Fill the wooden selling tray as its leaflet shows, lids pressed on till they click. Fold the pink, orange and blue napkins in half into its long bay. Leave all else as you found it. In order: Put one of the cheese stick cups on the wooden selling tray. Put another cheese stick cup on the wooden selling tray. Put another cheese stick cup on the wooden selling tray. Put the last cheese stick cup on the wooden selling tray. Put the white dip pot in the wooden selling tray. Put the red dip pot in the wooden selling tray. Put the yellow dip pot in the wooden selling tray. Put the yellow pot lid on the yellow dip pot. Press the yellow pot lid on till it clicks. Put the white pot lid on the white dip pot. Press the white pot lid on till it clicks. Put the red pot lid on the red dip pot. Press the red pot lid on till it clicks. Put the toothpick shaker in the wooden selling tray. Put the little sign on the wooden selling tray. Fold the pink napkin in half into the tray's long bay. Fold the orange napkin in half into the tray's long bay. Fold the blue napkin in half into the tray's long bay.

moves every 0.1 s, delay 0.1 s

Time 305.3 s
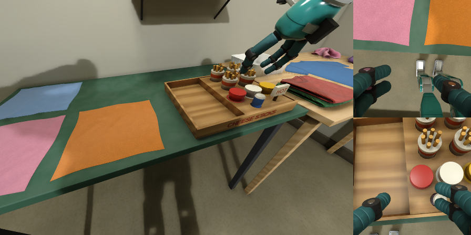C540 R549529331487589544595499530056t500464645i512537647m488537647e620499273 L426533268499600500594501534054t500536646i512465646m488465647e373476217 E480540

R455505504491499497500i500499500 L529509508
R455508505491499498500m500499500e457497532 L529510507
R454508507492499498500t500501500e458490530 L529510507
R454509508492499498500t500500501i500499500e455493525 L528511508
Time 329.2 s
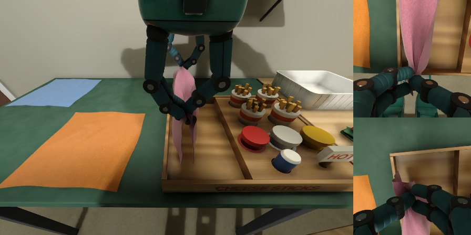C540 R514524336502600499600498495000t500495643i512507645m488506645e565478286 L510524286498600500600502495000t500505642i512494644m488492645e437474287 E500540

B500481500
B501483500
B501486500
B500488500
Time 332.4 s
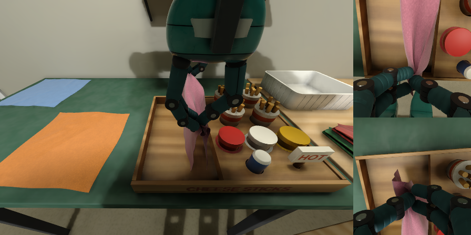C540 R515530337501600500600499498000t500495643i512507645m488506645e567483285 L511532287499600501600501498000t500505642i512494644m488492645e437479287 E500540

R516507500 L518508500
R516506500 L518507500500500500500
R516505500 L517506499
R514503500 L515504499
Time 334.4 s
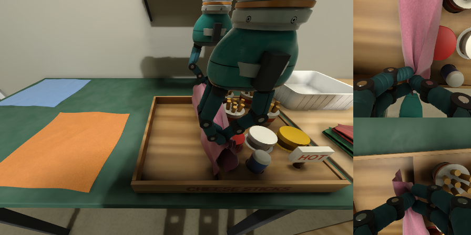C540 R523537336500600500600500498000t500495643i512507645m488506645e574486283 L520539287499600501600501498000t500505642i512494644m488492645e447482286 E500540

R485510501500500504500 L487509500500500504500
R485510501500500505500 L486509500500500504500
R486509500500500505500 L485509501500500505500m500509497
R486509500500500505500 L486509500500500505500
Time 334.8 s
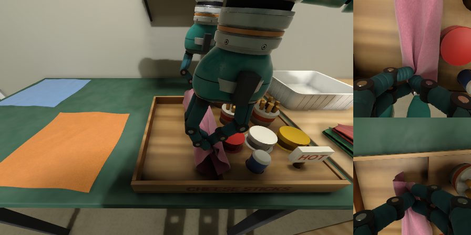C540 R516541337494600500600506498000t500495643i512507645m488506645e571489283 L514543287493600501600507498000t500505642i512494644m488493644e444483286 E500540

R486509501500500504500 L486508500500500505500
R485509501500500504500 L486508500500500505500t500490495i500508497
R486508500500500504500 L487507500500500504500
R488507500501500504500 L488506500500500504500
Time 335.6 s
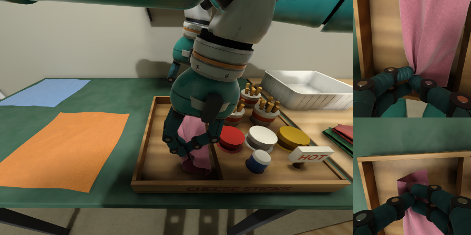C540 R507547337484599500599516498000t500495643i512507645m488506645e566493282 L505548287482598501598518498000t500505643i512494645m488493645e441484286 E500540

R500500500
Lm500510496
hold
R499500501e498504499 L499500500
R497501501500500501500e497504499 L497500500500500501500t500489494
R493502500500500503500 L493501500500500502500
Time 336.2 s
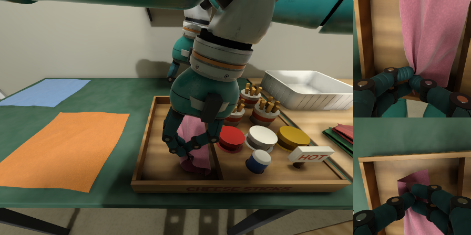C540 R506547337483599500599517498000t500495643i512507645m488506645e566494282 L504548287482598501598518498000t500505643i512494645m488494645e441484286 E500540

R490501500500500504500 L491501500500500503500
R488504500500500504500 L489503499500500504500
R487505500500500505500 L487504500500500505500
R487505500500500506500 L486504500500500505500
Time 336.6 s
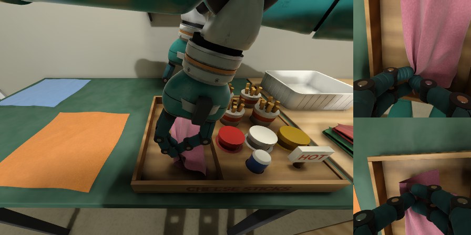C540 R501548337477597500597523498000t500495643i512507645m488506645e564495281 L499549287476597502597524498000t500505643i512494645m488494645e440483286 E500540

R488506500500500506500 L487505500500500506500e499495501
R487507500500500506500 L488506500500500507500e503490502
R487508501501500507500 L488507500500500507500e504492502
R490510501501500507500 L489508500500500507500e505496501
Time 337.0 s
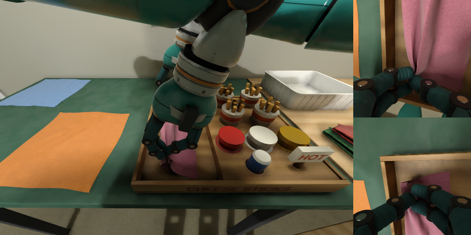C540 R496551337469595500595531498000t500495643i512507645m488506645e562497281 L494551287468595502595532499000t500505643i512494645m488494645e440481287 E500540

R493512500500500506500 L491510500500500507500e508498501
R495510500500500505500 L495510500500500506500e510497500
R496511500500500504500 L497510500500500504500e509497500
R498508500500500503500 L498508500500500503500e507499500
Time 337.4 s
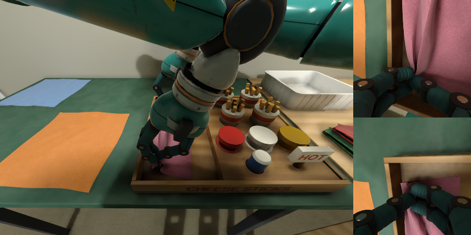C540 R493555337461592500592539498000t500495643i512507645m488506645e562501279 L491555287459591502591541499000t500505643i512494645m488494645e443480287 E500540

R499506500500500502500 L499506500
R500502501 L500503500
hold
hold
R501500500t500511495 L502500500
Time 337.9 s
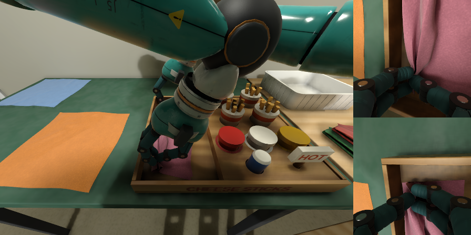C540 R492558337459591500591541499000t500495643i512507645m488506645e562502278 L490557287458591502591542499000t500505643i512494645m488494645e445480287 E500540

R503500500t500505497i500495498m500496498 L503500500t500494497i500504498m500505497
Rt500494501i500505501m500505501 Lt500506501i500495501m500495500
Rt500486503i500512502m500513502 Lt500515502i500487501m500488501
Rt500484503i500513502m500514502 Lt500517503i500486502m500486502
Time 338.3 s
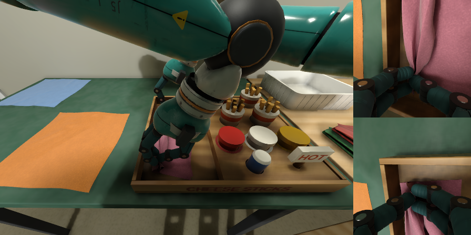C540 R493558337459591501591541499000t500493643i512508645m488508645e562502278 L491557287458591502591542499000t500507643i512492645m488492645e445480287 E500540

Rt500488502 Lt500512502
Rt500495500 Li500495501m500495501
Lt500501500
Rt500499500 L500499500t500501500m500499500
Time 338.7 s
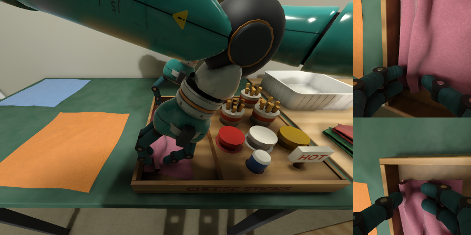C540 R493558337459591501591541499024t500479645i512520647m488520647e562502278 L491557287458591502591542499024t500521646i512480647m488480647e445480287 E500540

R500497500 L501497500
R501494500t500498500i500502500m500502500 L502494500t500502500i500498500m500498500
R504488500 L503489500
R505484500500500499500t500497500i500503500m500503500 L504484500500500499500t500502500i500497500m500497500
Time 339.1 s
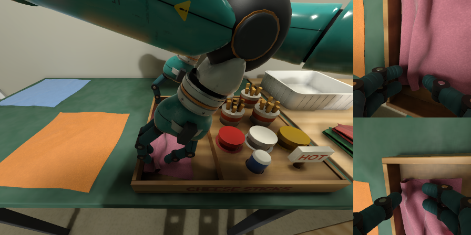C540 R494556337459591501591541499026t500478645i512521647m488521647e563502278 L492556287458591502591542499026t500522646i512479647m488479647e446479287 E500540

R505481500500500494500 L504480500500500494500t500502500
R504480500500500488500t500497500i500503500m500503500 L503480500500500489500t500503500i500497500m500497500
R503480500500500485500m500502500 L502481500500500486500
R503482500499500485500t500498500i500502500m500502500 L502482499499500485500t500502500i500497500m500498500
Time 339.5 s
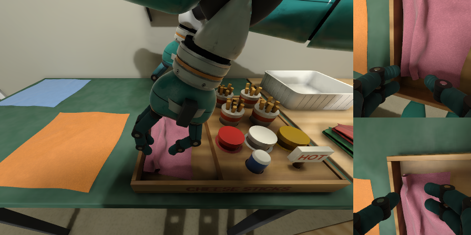C540 R496546337472596501596528499033t500475645i512524647m488524647e562494282 L494546287471596502596529498033t500525646i512476647m488476647e438474288 E500540

R504484500499501486500 L502484499499500486500
R503486500500500488500 L502487500500500488500t500501500i500499500
R502491500500500491500 L501491500500500491500
R501495500500500494500 L500495500499500494500
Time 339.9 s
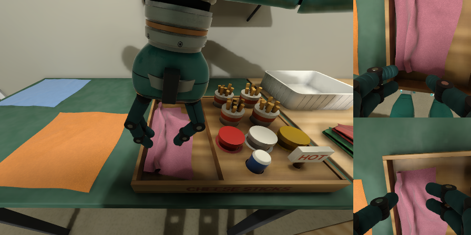C540 R497541337488599500599512498035t500474645i512525647m488525647e557488284 L495541287487599502599513498035t500527646i512474647m488475647e430473288 E500540

L500497500
R500499500
hold
hold
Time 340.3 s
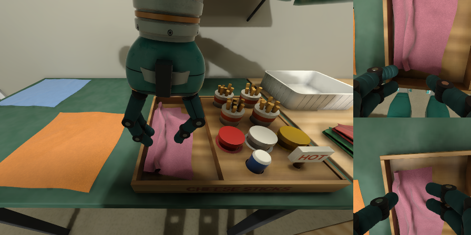C540 R498540337492600500600508498035t500473645i512525647m488526647e555486285 L495540287491600501600509498035t500527646i512474647m488475647e426472287 E500540

R502502499500502499500 L502502500
R504504498500504499500i500499500m500499500 L503505500500500499500t500499500i500501500m500501500
R508508496500507498500t500504499i500496499m500496499 L506509499500500498500
R511511495499510498500t500503500m500496500 L508511498500500497500
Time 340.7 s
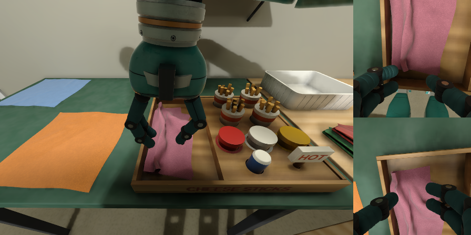C540 R500542336494600501600506492034t500474645i512525647m488525647e556487284 L496542287492600501600508498034t500526646i512475647m488475647e427474287 E500540

R513514494499511497500t500503499m500497499 L510513498500500497500t500496499i500504499m500504499
R513513494499512497500t500508498i500493498m500494498e508513495 L510513498500500497500t500497500i500503500m500502500
R513513493499512497500t500500501i500500501m500499500 L510513498500501497500t500495499i500504499m500504499
R512512494500511497500t500504499i500497499m500497499 L508512498500501497500t500501500i500499500m500501500
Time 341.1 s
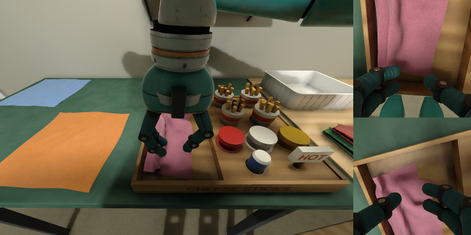C540 R505547333498600500597502475022t500480644i512519646m488520645e560493283 L501548286497600501600503498028t500523645i512478646m488478647e429478286 E500540

R509509496500508497500t500500501i500500501m500500501 L506509498500500497500t500500501i500501500
R506506497500505498500t500504499i500497499m500498500 L504506499t500501500
Rt500500501i500500501m500500501
Rt500504499i500497499m500497499 L501501500
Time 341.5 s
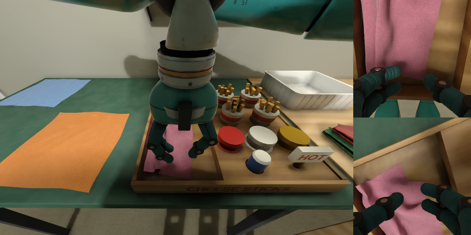C540 R508550332501600500594499467020t500481644i512518646m488519646e562495282 L503551286499600501600501498028t500523645i512478646m488478646e430480286 E500540

Rt500498501i500501501m500501501
Rm500500501 Li500499500
R500501500m500501501
R500502499499501500500
R500505498
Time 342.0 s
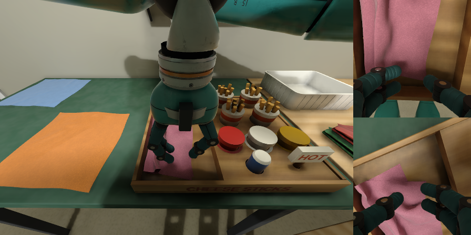C540 R508550332501600500594499467022t500480645i512519647m488519647e562495282 L503551286499600501600501498028t500523645i512478646m488478646e430480286 E500540

R500508496500501499500
R501512495500501498500
R501514495499502498500
R501515495
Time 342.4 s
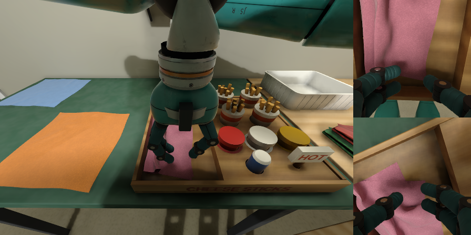C540 R508554330503600499594497465022t500480645i512519647m488519647e561497281 L503551286499600501600501498028t500523645i512478646m488478646e430480286 E500540

R501515496500501499500
R500514498
R500510499
R500506499
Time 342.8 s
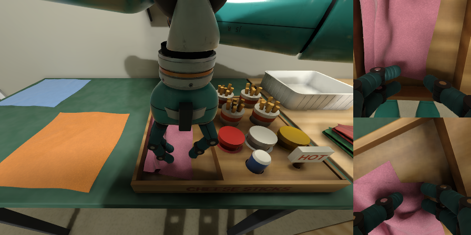C540 R509560329504600499593496464022t500480645i512519647m488519647e561499280 L503551286499600501600501498028t500523645i512478646m488478646e430480286 E500540

R500503499
hold
hold
Rt500503501i500495500m500495500
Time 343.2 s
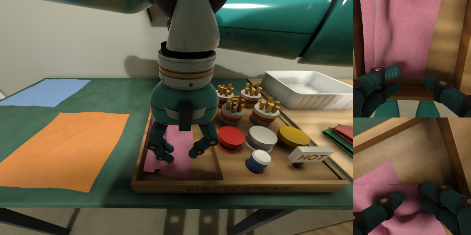C540 R509561329504600499593496464022t500480645i512519647m488519647e561499280 L503551286499600501600501498028t500523645i512478646m488478646e430480286 E500540

R501503500t500504501
Ri500494500m500495500
Rt500505500i500494500m500494500
Rt500505500i500494500m500494500
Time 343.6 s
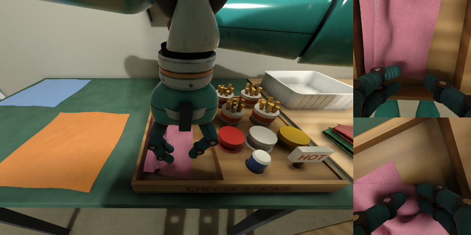C540 R508561329503600499593496464012t500484645i512513647m488514647e561499280 L503551286499600501600501498028t500523645i512478646m488478646e430481286 E500540

Rt500505500i500494500m500494500
R501503499t500505500i500494500m500494500
Rt500505500i500494500m500494500
Rt500504500i500494499m500494499
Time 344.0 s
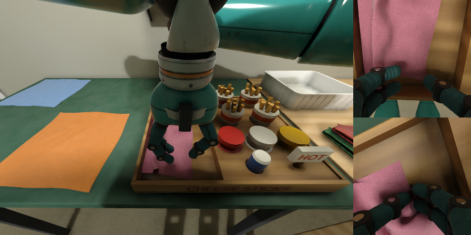C540 R508561329504600499593496464000t500490645i512507647m488507647e561499280 L503551286499600501600501498028t500523645i512478646m488478646e430481286 E500540

Rt500504500i500494499m500494499
Rt500501500i500495500m500494500
Rt500505498i500496498m500496498
Rt500512495i500491496m500491496
Rt500519491i500486493m500486493
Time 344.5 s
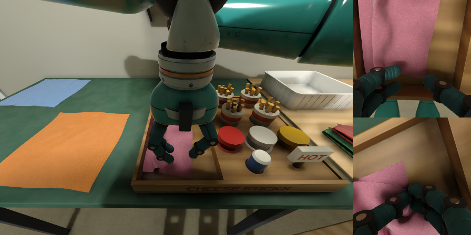C540 R508561329504600499593496464000t500492646i512503647m488504647e561499280 L503551286499600501600501498028t500523645i512478646m488478646e430481286 E500540

Ri500486493m500486493
Rt500518491
hold
R501501500
R501498500
R501494501
R500490502
R500488502
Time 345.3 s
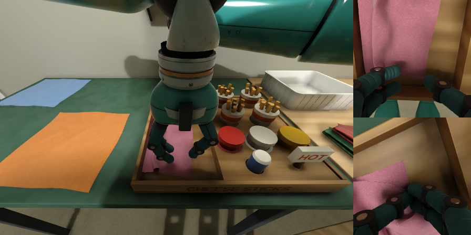C540 R509560329504600499593496464000t500492645i512503647m488504647e561499280 L503550286499600501600501498028t500523645i512478646m488478646e430480286 E500540

R500489501
R500492501
R500495501
hold
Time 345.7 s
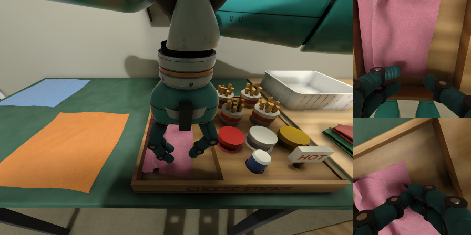C540 R509555329504600499593496464000t500492645i512503647m488504647e562497281 L503550286499600501600501498028t500523645i512478646m488478646e430480286 E500540

hold
hold
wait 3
R500501499
hold
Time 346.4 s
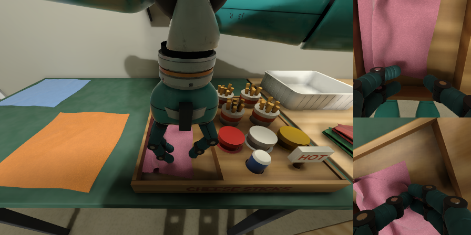C540 R509555329504600499593496464000t500492645i512503647m488504647e562496281 L503550286499600501600501498028t500523645i512478646m488478646e430480286 E500540

R501501500
hold
hold
R500500501500499500500
R500501503500497500500
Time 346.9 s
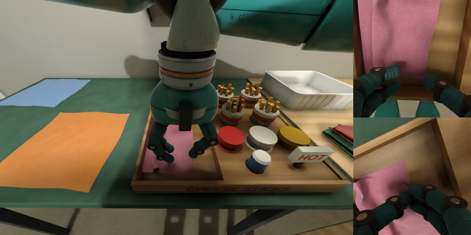C540 R509555329504600499593496464000t500492645i512503647m488504647e562496281 L503551286499600501600501498028t500523645i512478646m488478646e430480286 E500540

R499501506500493500500
R499501508500490500500
R499501509500489500500
R499501510500488500500
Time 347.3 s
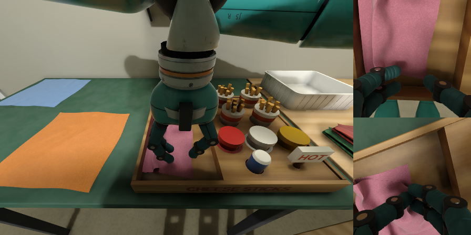C540 R509555332504600499596496473000t500492645i512503647m488504647e560495281 L503551286499600501600501498028t500523645i512478646m488478646e430480286 E500540

R499501510500488500500
R499501509501490500500
R500501507501492500500
R500501504500495500500
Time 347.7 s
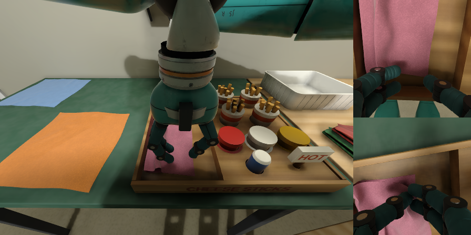C540 R508556336504600500599496491000t500492645i512503647m488504647e557492283 L503551286499600501600501498028t500523645i512478646m488478646e430480286 E500540

R500500502
R500500501500499500500
R500500500
hold
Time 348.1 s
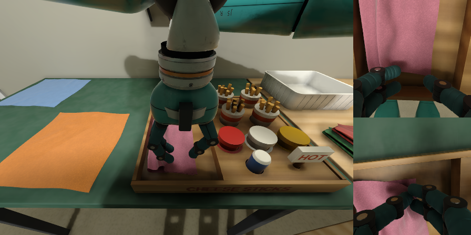C540 R508556337504600500600496494000t500492645i512503647m488504647e556492283 L503551286499600501600501498028t500523645i512478646m488478646e430480286 E500540

hold
R500502500
R500504500
R500506501
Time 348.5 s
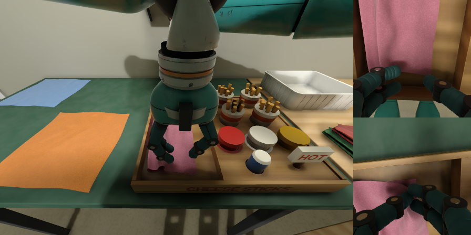C540 R508557337504600500600496494000t500492645i512503647m488504647e556492283 L503551286499600501600501498028t500523645i512478646m488478646e430480286 E500540

R500507501
R500507500
R500506500
hold
